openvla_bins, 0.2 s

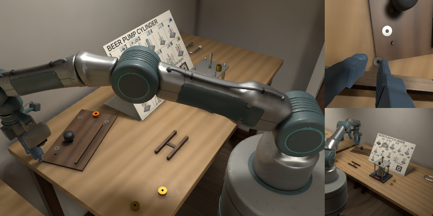R -390 141 879, 15 78 60, 76 30 -57, 21. Base. Camera 695, 0 -78 -62

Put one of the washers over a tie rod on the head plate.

127 132 124 118 162 159 60 128 128 128
